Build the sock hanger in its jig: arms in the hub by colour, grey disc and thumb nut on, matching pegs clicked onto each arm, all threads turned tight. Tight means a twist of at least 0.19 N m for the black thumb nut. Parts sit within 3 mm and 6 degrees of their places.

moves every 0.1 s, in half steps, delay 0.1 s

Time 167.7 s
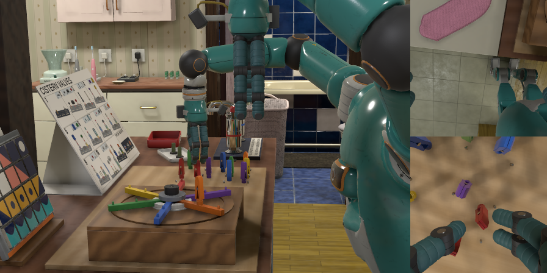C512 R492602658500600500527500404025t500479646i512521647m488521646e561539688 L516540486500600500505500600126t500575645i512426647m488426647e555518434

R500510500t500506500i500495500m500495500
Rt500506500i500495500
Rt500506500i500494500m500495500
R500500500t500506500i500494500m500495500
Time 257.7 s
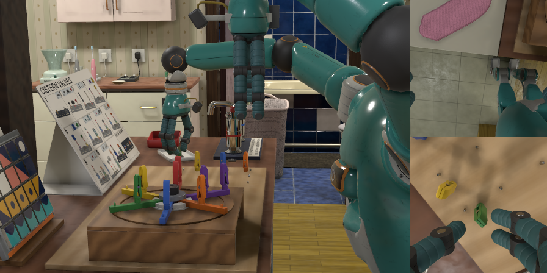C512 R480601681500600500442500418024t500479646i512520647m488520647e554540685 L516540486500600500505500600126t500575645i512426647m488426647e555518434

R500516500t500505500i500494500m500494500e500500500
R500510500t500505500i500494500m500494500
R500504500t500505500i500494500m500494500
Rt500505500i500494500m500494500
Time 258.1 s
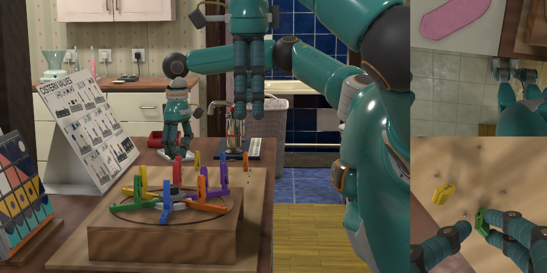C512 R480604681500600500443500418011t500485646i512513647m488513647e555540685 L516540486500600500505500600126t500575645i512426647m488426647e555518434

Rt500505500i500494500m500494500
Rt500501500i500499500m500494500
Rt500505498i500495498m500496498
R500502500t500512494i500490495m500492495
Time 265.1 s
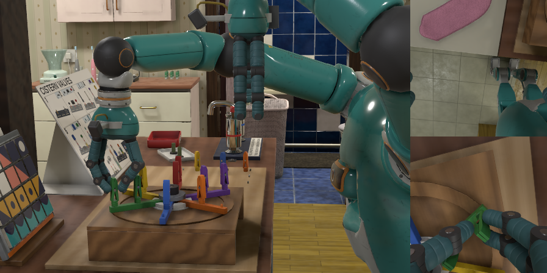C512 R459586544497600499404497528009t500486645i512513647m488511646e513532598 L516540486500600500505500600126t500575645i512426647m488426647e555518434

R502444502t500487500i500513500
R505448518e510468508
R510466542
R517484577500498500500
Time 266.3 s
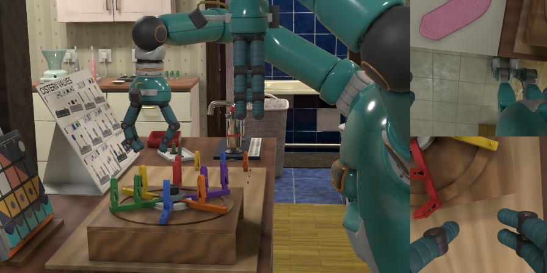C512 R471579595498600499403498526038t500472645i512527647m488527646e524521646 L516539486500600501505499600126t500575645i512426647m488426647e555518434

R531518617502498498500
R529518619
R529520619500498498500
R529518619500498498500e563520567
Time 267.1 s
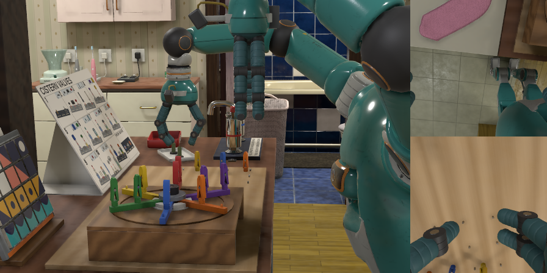C512 R484587646499600500403499523038t500472645i512527647m488527646e550529679 L516540486500600501505499600126t500575645i512426647m488426647e555518434

R529524617500498500500
R529526615
R527528607502498498500
R522528585
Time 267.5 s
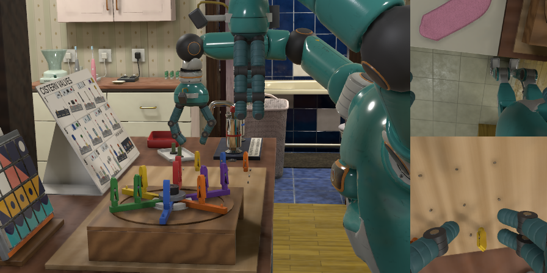C512 R490592672499600499402499521038t500472645i512527647m488527646e563535687 L516540486500600501505499600126t500575645i512426647m488426647e555518434

R515524557
R507514530
hold
hold
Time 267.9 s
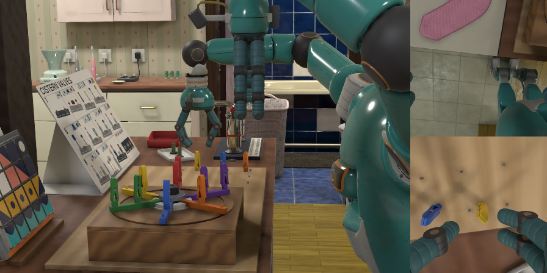C512 R493596682500600500402500521038t500472645i512527647m488527646e568538689 L516540486500600501505499600126t500575645i512426647m488426647e555518434

R498500498
hold
hold
R500510500t500504500i500495500m500496500
R500522500
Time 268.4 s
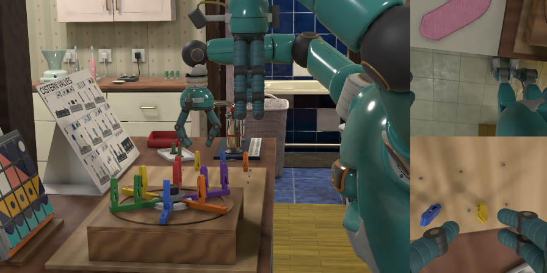C512 R493596682500600500402500521038t500472645i512527647m488527646e568538689 L516540486500600500505500600126t500575645i512426647m488426647e555518434

R500528500t500504500i500495500m500496500
R500528500t500504500i500495500m500496500
R500524500t500504500i500495500m500496500
R500518500t500504500i500495500m500496500
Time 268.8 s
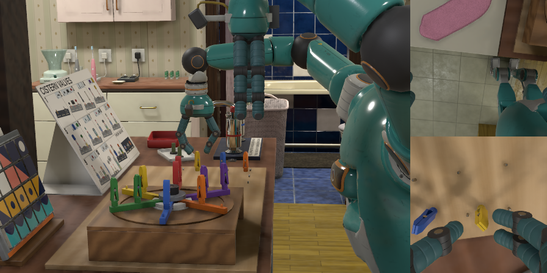C512 R493602682500600500402500521029t500476645i512521647m488522646e567538690 L516540486500600500505500600126t500575645i512426647m488426647e555518434

R500510500t500504500i500495500m500496500
R500506500t500504500i500495500m500496500
Rt500504500i500495500m500496500e500492498
Rt500504501i500495500m500496501
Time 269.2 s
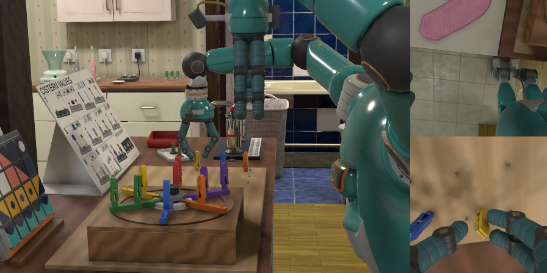C512 R493604682500600500402500521018t500481645i512515647m488518646e567539690 L516540486500600500505500600126t500575645i512426647m488426647e555518434

R500498500t500504501i500495500m500496501
Rt500504500i500495500m500495500
Rt500506500i500495500m500494500
Rt500506500i500495500m500494500
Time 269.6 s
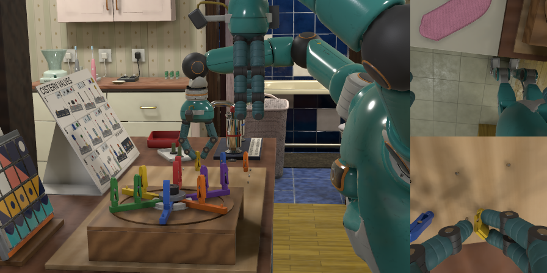C512 R493604682500600500402500521008t500486646i512510647m488513647e567538689 L516540486500600500505500600126t500575645i512426647m488426647e556518434

Rt500501500i500498500m500499500
Rt500507496i500495497m500494497
R500494500t500514492i500490494m500489494
R500486500t500519490i500486493m500485493
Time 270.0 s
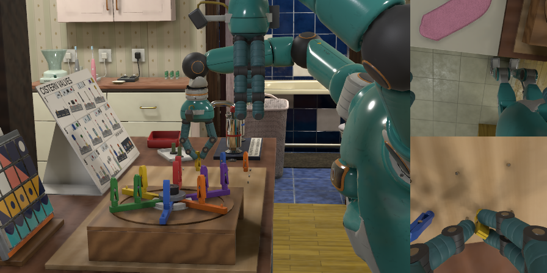C512 R493604682500600500402500521004t500488646i512507647m488511647e567538689 L516540486500600501505500600126t500575645i512426647m488426647e556518434

R500472500t500517491i500489495m500485493
R500464500t500513494i500494498
R500462500i500499500m500484493
R500466500t500513494
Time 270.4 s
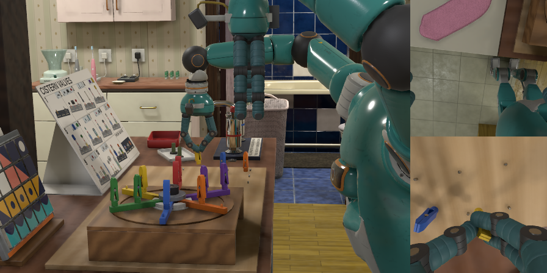C512 R493599682500600500402500521000t500492644i512500644m488511647e568537689 L516540486500600501505500600126t500575645i512426647m488426647e556518434

R498478500i500498499m500483492
hold
hold
Rt500514493i500497499m500482492
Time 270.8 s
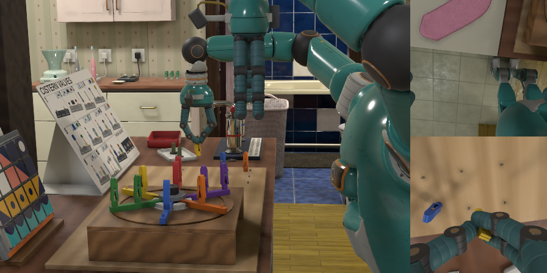C512 R493594682500600500402500521000t500492644i512501644m488511647e567537689 L516540486500600500505500600126t500575645i512426647m488426647e556518434

R500504500t500515492i500496499m500481491
R498512492502500502500t500516492m500480491
R493520484504500506500
R491530476506500508500
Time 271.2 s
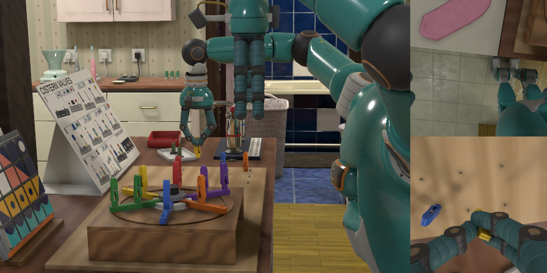C512 R492596681499600501402499521000t500492644i512501644m488511647e567537689 L516540486500600500505500600126t500575645i512426647m488426647e556518434

R491538476508500508500
R493538484506500506500
R496532494
R498518498
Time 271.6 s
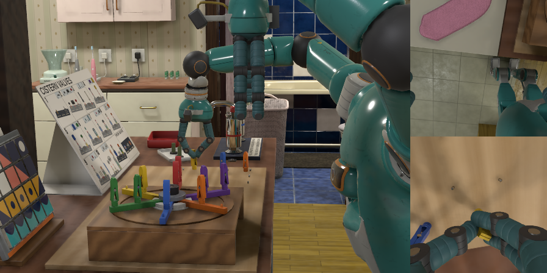C512 R490603677494600506402493521000t500492644i512501644m488511647e567538689 L516540486500600500505500600126t500575645i512426647m488426647e556518434

R500506500i500497499m500479490
hold
hold
R500506500t500508496i500499499m500489495
R500510500t500499500i500499500m500499500
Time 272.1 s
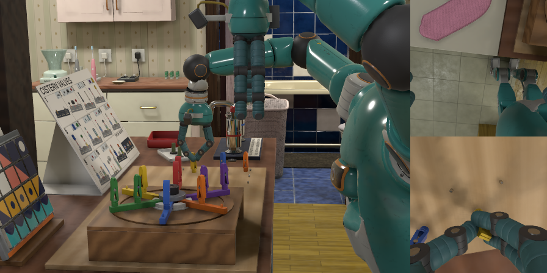C512 R490605677494600506402493521000t500492644i512501645m488511647e567538689 L516540486500600501505500600126t500575645i512426647m488426647e556518434

R500512502t500498500i500502500m500501500
Rt500498500i500503500m500503500
Rt500497500i500505500m500504500
R500496500t500492500i500514501m500508499
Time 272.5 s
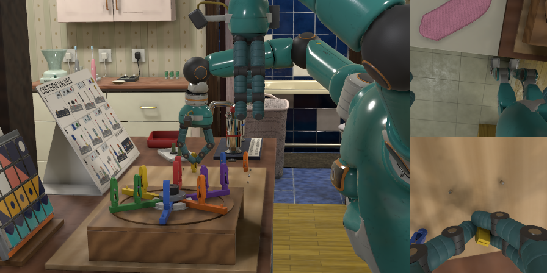C512 R490606677494600506402493521001t500489644i512502644m488513647e567538689 L516540486500600500505500600126t500575645i512426647m488426647e556518434

R502484498t500488501i500517502m500509500
R500474498t500491501i500515502m500506500
R500470500
R500470500
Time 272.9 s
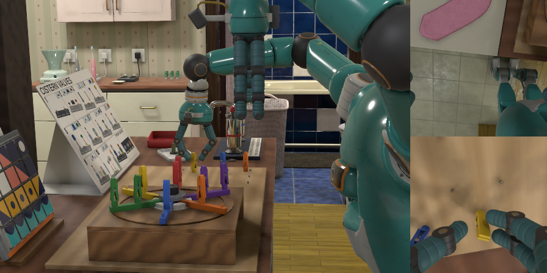C512 R490604677494600506402493521023t500479645i512517646m488522647e567538689 L516540486500600501505500600126t500575645i512426647m488426647e556518434

R500482500t500499500
Ri500501500
R500500500
hold
R500498500500496500500t500496500i500505500m500504500
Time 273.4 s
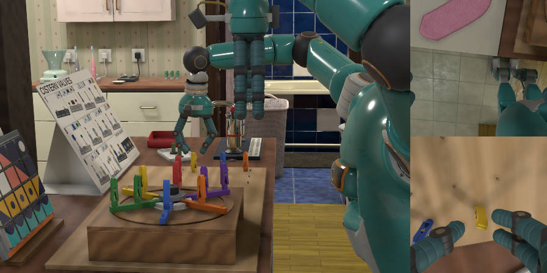C512 R490600677494600506402493521027t500477645i512521646m488522647e567537689 L516540486500600500505500600126t500575645i512426647m488426647e556518434

R500492502498478496500t500495500i500506500m500505500
R498488506494458492500
R498488508492450490500
R498488508494452492500t500499500
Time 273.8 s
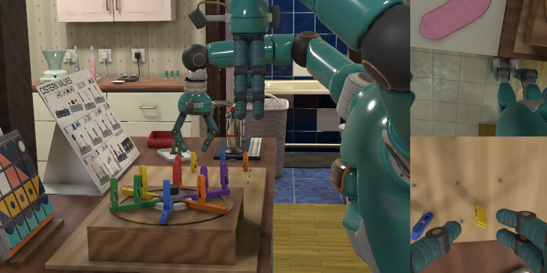C512 R490598678496600503400496505036t500473645i512526646m488526647e567537689 L516540486500600500505500600126t500575645i512426647m488426647e556518434

R498492506498470494500
hold
R500500500
hold
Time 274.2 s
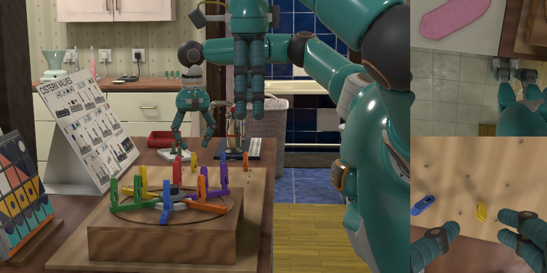C512 R490596679500600500402500482038t500472645i512527646m488527647e565537688 L516540486500600500505500600126t500575645i512426647m488426647e556518434

R500502500t500504500i500496500m500495500
R500510500500494500500t500505500i500495500m500494500e502494498
R502520502500486500500t500505500
R500526502500482500500t500505500i500495500m500494500
